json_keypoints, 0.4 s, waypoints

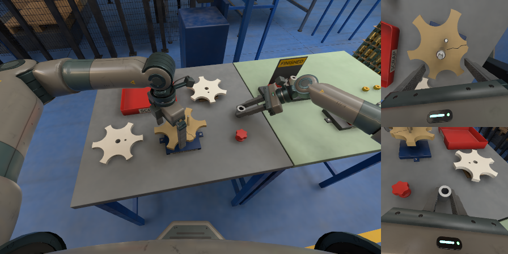R 634 -226 888, 13 75 -64, 99 -17 0, 35. L 475 72 944, 0 0 -100, -76 -64 0, 128. Base. Head 0 53. Camera 130 -2 1439, 60 0 -80, 0 -100 0
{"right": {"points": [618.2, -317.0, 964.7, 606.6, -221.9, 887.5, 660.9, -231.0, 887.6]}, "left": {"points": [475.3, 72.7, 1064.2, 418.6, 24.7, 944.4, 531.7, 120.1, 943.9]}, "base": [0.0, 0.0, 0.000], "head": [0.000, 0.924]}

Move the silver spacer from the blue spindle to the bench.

{"right": {"points": [618.1, -315.8, 964.3, 586.7, -217.2, 887.2, 680.4, -233.0, 887.4]}, "left": {"points": [475.3, 73.7, 1063.6, 433.8, 38.4, 943.8, 516.3, 108.1, 943.4]}, "head": [0.001, 0.923]}
